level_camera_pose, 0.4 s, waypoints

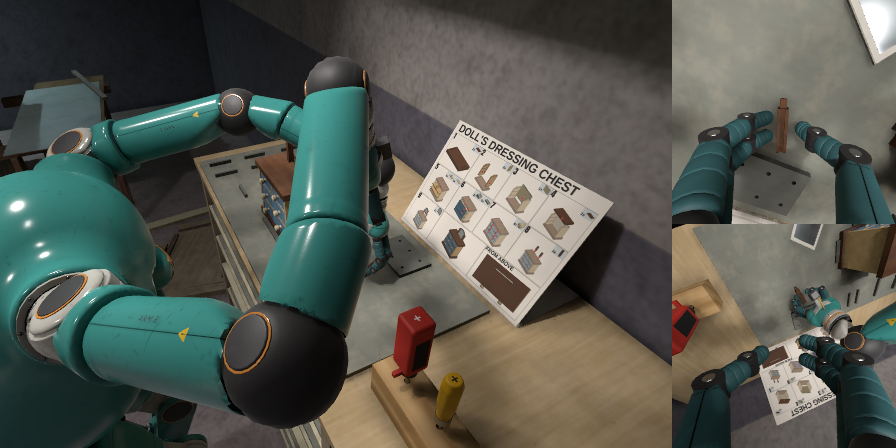R 56 375 548, 23 91 35, -24 -29 93, 32, tips 0 -25 146, 12 24 147, -12 24 147. L 65 640 708, -6 100 -7, -75 0 66, 24, tips 0 21 146, 12 -20 147, -12 -20 146. Base. Camera 689, 0 60 80, 100 0 0
R514594387523591535476471593032t500500500i500500500m500500500 L516660427494600493425500566024t500500500i500500500m500500500 B500500500

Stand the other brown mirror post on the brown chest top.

R514594387523591535476471593033i500501500m500501500 L516665427494600493425500567024i500501500
